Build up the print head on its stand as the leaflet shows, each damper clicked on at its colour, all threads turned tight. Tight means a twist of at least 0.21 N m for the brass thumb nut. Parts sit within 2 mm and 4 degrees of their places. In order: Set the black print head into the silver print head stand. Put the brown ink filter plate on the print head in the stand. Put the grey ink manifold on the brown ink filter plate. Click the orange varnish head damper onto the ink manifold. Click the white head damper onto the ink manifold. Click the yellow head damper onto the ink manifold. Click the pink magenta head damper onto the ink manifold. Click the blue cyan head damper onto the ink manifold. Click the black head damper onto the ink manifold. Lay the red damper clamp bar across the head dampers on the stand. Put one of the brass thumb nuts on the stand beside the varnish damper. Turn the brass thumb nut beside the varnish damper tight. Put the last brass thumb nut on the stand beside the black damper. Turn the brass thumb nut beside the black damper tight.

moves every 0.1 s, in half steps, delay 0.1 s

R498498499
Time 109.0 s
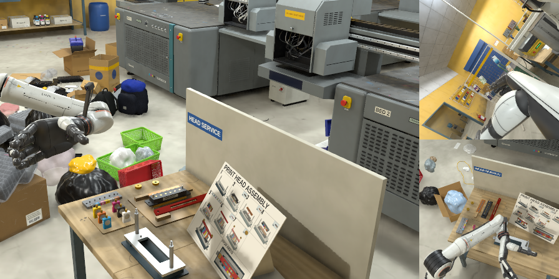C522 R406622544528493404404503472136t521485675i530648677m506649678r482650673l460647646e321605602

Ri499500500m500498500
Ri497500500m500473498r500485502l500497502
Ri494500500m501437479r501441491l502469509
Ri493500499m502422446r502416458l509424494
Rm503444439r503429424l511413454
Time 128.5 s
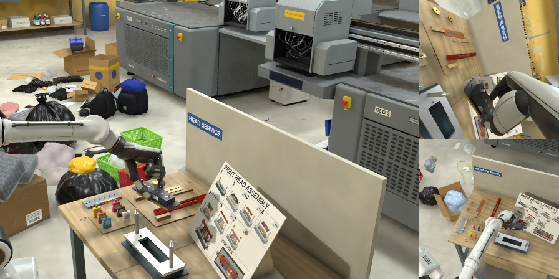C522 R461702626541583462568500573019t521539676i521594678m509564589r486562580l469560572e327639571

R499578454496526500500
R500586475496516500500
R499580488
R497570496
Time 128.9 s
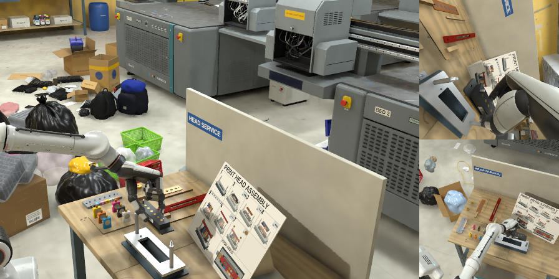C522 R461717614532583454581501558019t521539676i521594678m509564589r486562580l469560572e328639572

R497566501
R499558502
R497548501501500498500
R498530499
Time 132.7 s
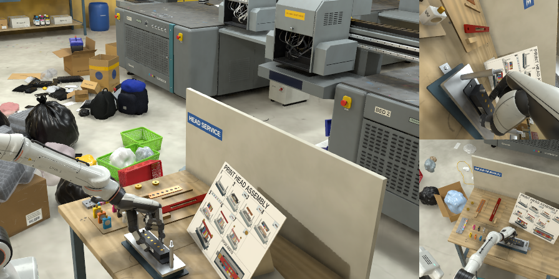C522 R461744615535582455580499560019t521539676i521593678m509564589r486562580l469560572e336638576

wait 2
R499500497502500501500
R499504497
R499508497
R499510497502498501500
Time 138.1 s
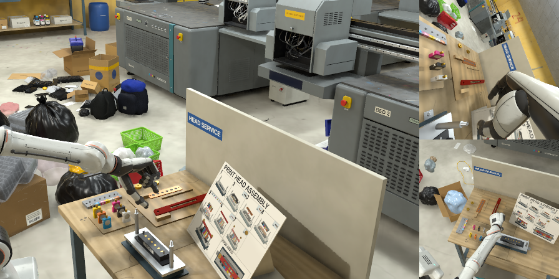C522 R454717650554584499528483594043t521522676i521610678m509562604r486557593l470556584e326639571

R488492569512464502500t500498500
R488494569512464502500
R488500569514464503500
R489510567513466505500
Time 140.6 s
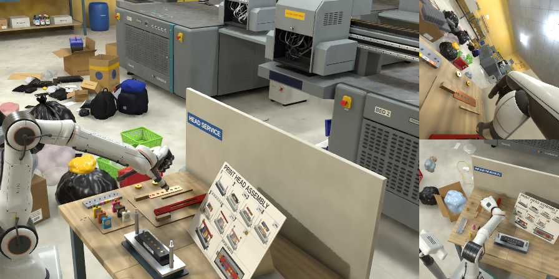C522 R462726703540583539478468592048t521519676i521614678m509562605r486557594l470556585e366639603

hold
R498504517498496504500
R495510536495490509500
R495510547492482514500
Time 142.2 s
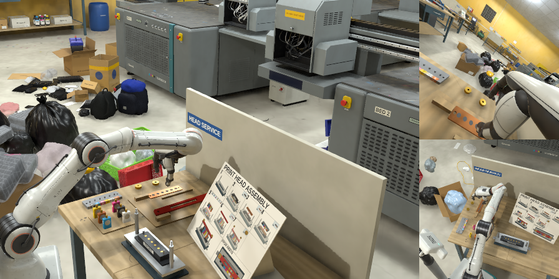C522 R458741733487598518444478580048t521519676i521614678m509562605r486557594l470556585e408669637

hold
hold
hold
hold
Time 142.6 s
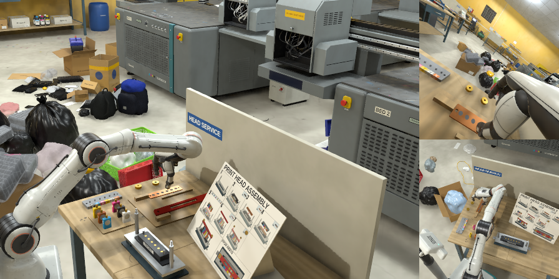C522 R458743733488597518444478580048t521519676i521614678m509562605r486557594l470556585e408669636

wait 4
R497498494499500497500
R494498486497500494500
R492498477496500486500
R490498472494500481500
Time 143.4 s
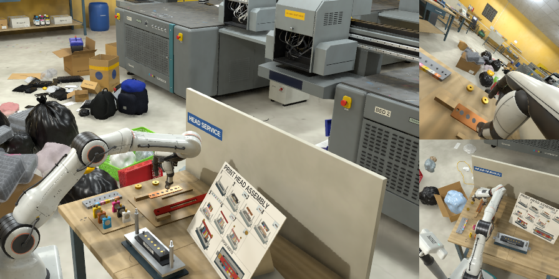C522 R458743732490598517444480580048t521519676i521614678m509562605r486557594l470556585e406667636

R485498465493500478500
R483498459492500473500
R483498455491500470500
R483498455491500470500
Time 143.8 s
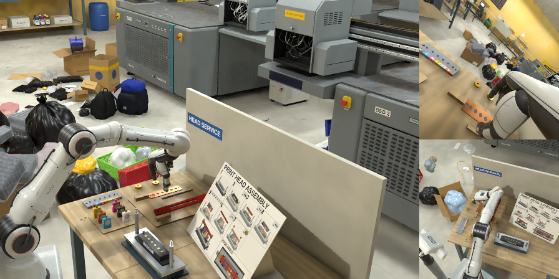C522 R456744725507599513442493581048t521519676i521614678m509562605r486557594l470556585e397657630

R483500455490500472500
R483500459489500474500
R486500463491500475500
R487500468493500478500
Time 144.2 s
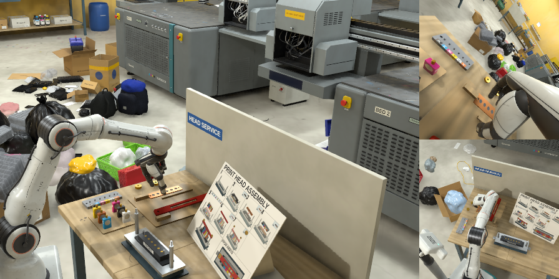C522 R454744715528596506443512581048t521519676i521614678m509562605r486557594l470556585e384648622

R492500477494500486500
R492500485496498491500
R496498491
hold
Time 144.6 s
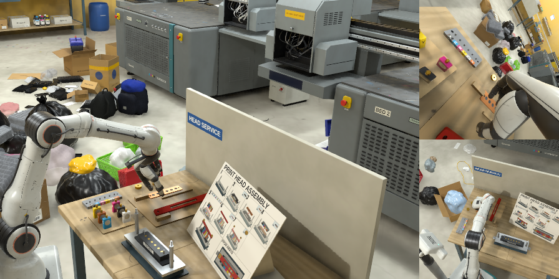C522 R452744710540592502445522580048t521519676i521614678m509562605r486557594l470556585e377644618

hold
hold
R499500497
R499504497
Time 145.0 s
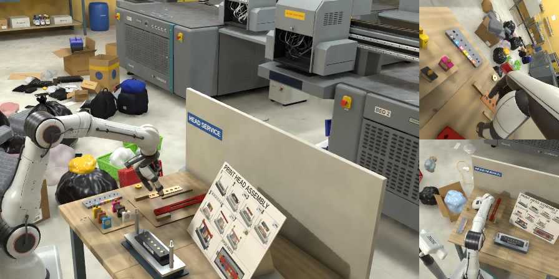C522 R452744710540592502444522580048t521519676i521614678m509562605r486557594l470556585e377644618

R499508497
R501510498500502500500
R501510498
R499508497
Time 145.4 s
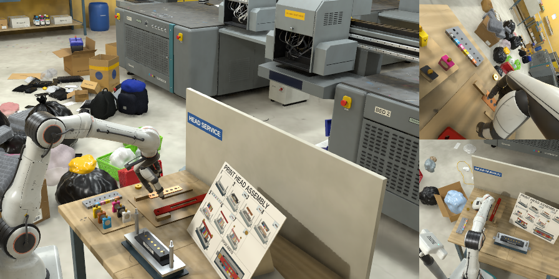C522 R453746710540592502445522580048t521519676i521614678m509562605r486557594l470556585e378644618

R497508496
R499508497
R499508497
R499506497
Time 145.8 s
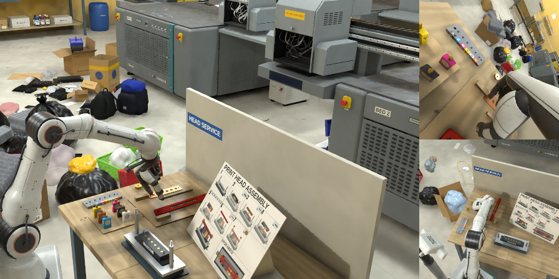C522 R453749710540592502445522580048t521519676i521614678m509562605r486557594l470556585e378645619

R499498497
hold
Ri501501500
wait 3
R497498485
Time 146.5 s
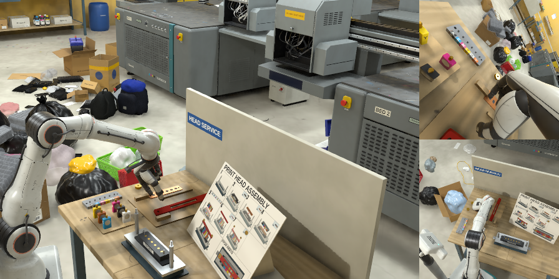C522 R453749710540592502445522580048t521519676i522614678m509562605r486557594l470556585e378645619

R496498473
R496498469
R493500467i500498500
R495498468
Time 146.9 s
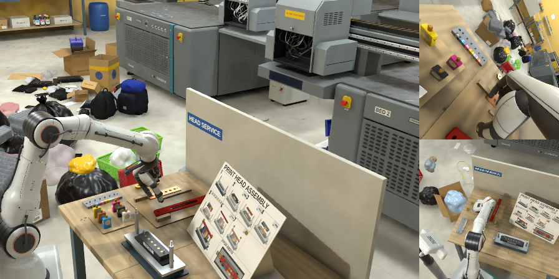C522 R452749705540592502445522581049t521519676i521616678m509562605r486557594l470556585e377644617

R495500468i501497500
R495500468
R495500468i501496500
R495500468i501496500
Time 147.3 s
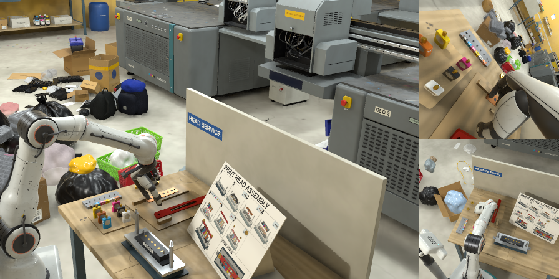C522 R451749698540592502445522581049t521519676i520616678m509562605r486557594l470556585e374642613

R495500470i502496500
R496500469
R496500469
R496498469
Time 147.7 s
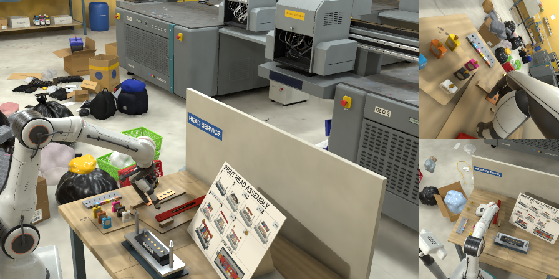C522 R450749692540592502445522581048t521519676i521614678m509562605r486557594l470556585e371641610

R495498470i502497501
R496486482
R498474495i499501500
R500480500i498502499
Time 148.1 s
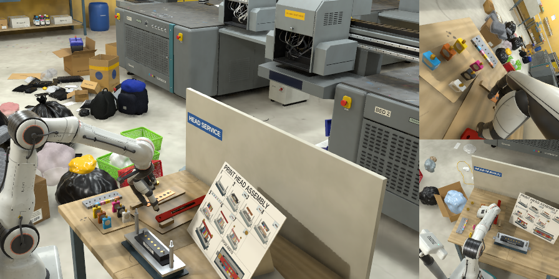C522 R450747687540592502445522580047t521519676i523611679m509562605r486557594l470556585e369640607

R500492500
hold
R499498497
R501498498t500502499i500497495
R505500507500500504500t501507492i501491485
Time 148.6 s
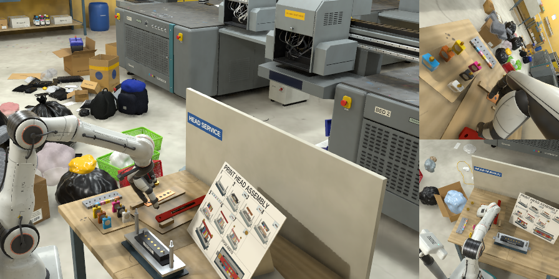C522 R450745687540592502445522580048t521519676i521613677m509562605r486557594l470556585e368640607

R508500518501502512500t501512483i502488480
R510502524500502516500t501508483i502493487
R512502524500502516500t500502492i501497493
R512502524500502516500t501503493i500501500
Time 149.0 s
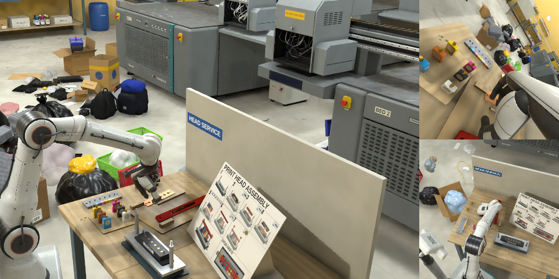C522 R451746692531595501444518581030t523530660i523601658m509562605r486557594l470556585e374642610

R512502524500502516500t501503496i500499498
R512502524500500516500t501503497i500499499
R510502524501500514500t500501499
R510502524501502514500
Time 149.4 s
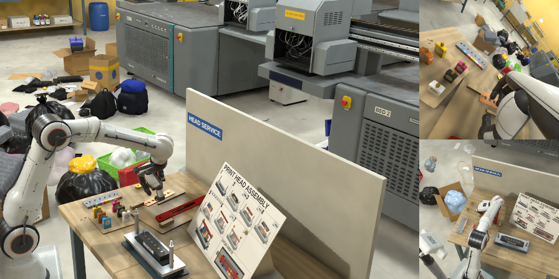C522 R453747698519598501443511581027t523533656i523600656m509562605r486557594l470556585e383646617

R512502524500502516500
R513502523500502516500
R513502523500502513500
R509502521501502512500
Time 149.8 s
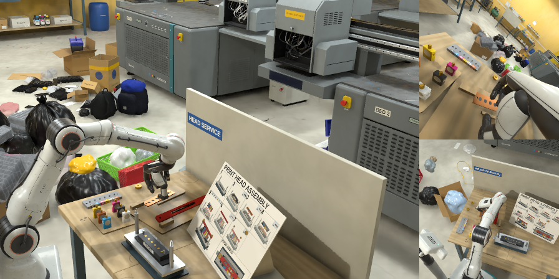C522 R455748703507600500443504582026t523533655i523600656m509562605r486557594l470556585e392651622

R505504516502502510500
R503506506501500507500
R502506501
R499508497
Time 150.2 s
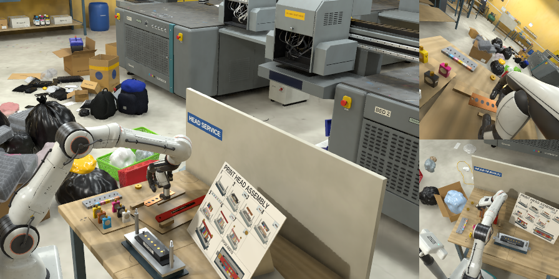C522 R456749706500600500443500582026t523533655i523600656m509562605r486557594l470556585e398656626

R499508497
hold
hold
hold
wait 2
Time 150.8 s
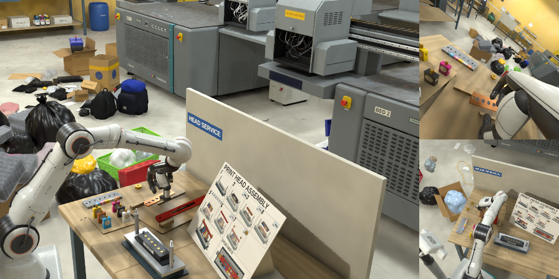C522 R457751706500600500443500582026t523533655i523600656m509562605r486557594l470556585e398656626

R498492499t499495505i499505506
R498484499t496492514i498510516
R499478497t498488519i499508519
R499476497t502490515
R499478497t502495508i500503506
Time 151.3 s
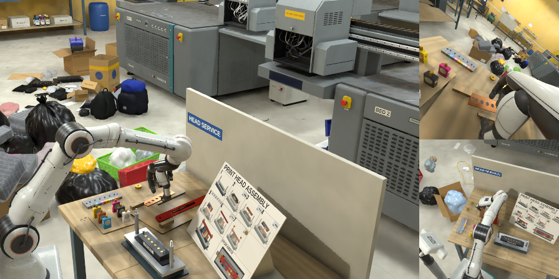C522 R456748707500600500443500582040t520525669i521610672m509562605r486557594l470556585e397656626

R499482497t500497503i499504502
Rt502500500
R499496497t502499500
Rt499500500i500501500
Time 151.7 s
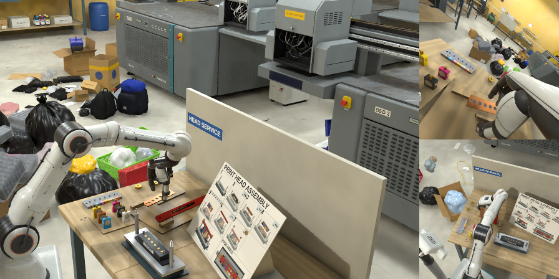C522 R457745706501600500443500582047t522519677i521613678m509562605r486557594l470556585e397655625

hold
hold
R496496503504498500500
R493496510509494500500
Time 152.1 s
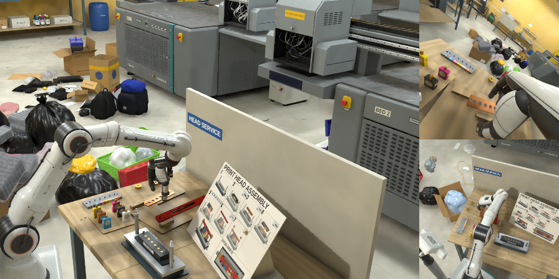C522 R457745706500600500443500582048t521519677i521614678m509562605r486557594l470556585e397655625

R492496516513490500500
R489498521518486500500
R487496525521484500500
R485496528523484499500
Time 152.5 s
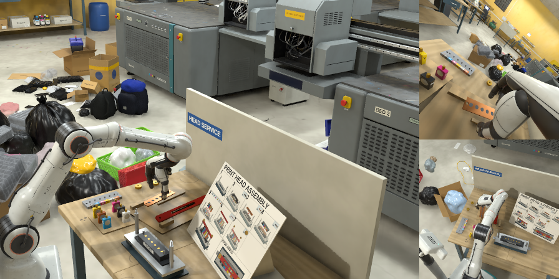C522 R455744711500600509437493577048t521519677i521614678m509562605r486557594l470556585e397656626

R485496528522484501500
R487498525521486502500
R491498518518490500500
R494496511512492499500
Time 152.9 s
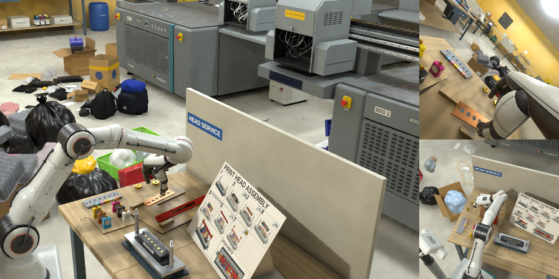C522 R452744718498597525428481567048t521519677i521614678m509562605r486557594l470556585e399657627

hold
hold
hold
R499500497
R499504497
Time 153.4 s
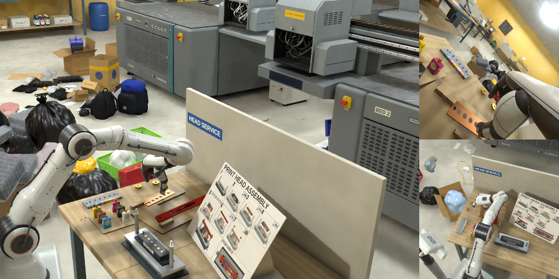C522 R451744720497595530426478563048t521519677i521614678m509562605r486557594l470556585e400658628

R499508497
R499508497
R497508496
R497508496
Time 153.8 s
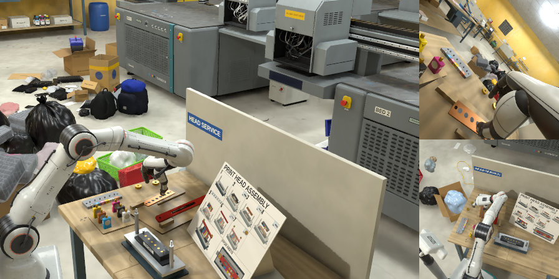C522 R451745720497595530426478563048t521519677i521614678m509562605r486557594l470556585e400658628

R499508497499500502500
R499508497
R498510499
R498508499
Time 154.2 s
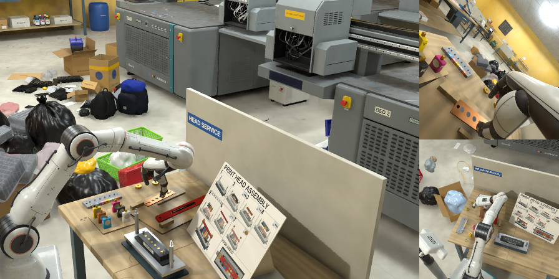C522 R451748720496595530426477564048t521519677i521614678m509562605r486557594l470556585e401659628

R499508497
R499506497
R499498497
R498496499
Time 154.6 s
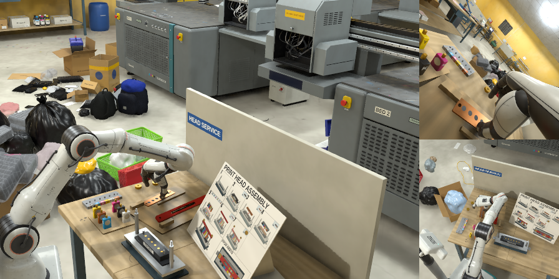C522 R451749720497595530426478564047t521519677i521614678m509562605r486557594l470556585e401659629

Rt501499500
hold
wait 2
R492498502
R485498508
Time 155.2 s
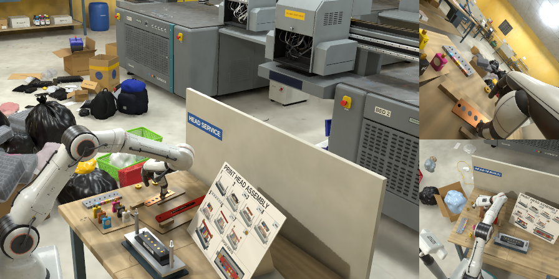C522 R451749720496595530426477564049t521518677i521614678m509562605r486557594l470556585e401659629

R480498512
R482498513t500502499
R484498512
R483498511
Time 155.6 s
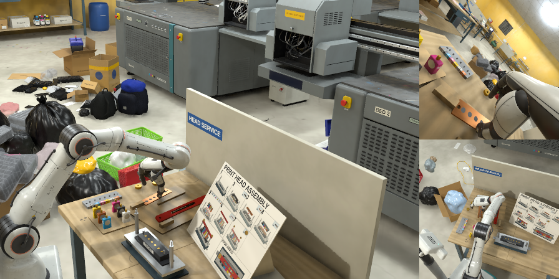C522 R447749723496596529426478564049t521518676i521614678m509562605r486557594l470556585e400659629

R483498511t500501500
R483498511
R484498509t500500501
R484496509
